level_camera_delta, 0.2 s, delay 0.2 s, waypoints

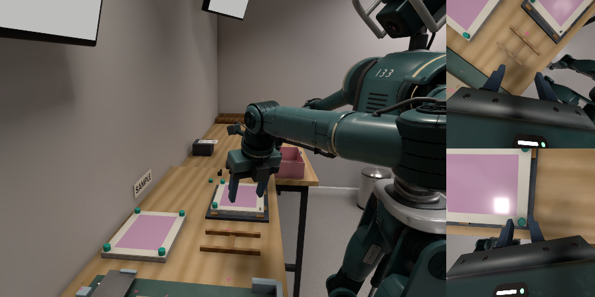R 140 417 1031, -30 95 -4, -13 0 99, 30. L 54 300 635, -12 94 32, 93 -1 36, 62. Base. Camera 482, 0 28 96, 100 0 0

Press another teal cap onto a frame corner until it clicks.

R500500500500500500470 L501499500 B500500500
